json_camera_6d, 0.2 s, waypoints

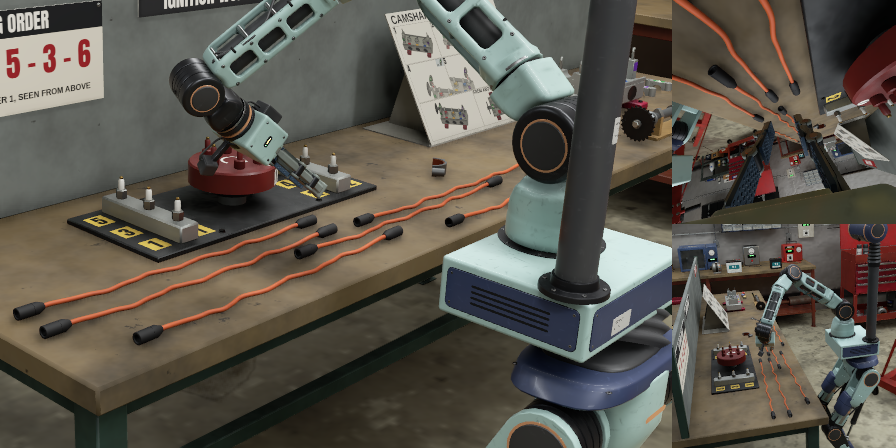R -50 -71 1795, 54 45 71, -63 -34 70, 37. Base. Camera 659, 5 -94 -35
{"arm": {"position": [-0.050, -0.071, 1.795], "rotation": [-0.559, 0.823, -0.100, -0.629, -0.342, 0.698], "gripper": 0.037}, "base": [0.000, 0.000, 0.000]}

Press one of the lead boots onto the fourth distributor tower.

{"arm": {"position": [-0.054, -0.060, 1.828], "rotation": [-0.471, 0.873, -0.126, -0.708, -0.289, 0.644], "gripper": 0.037}, "base": [0.000, 0.000, 0.000]}
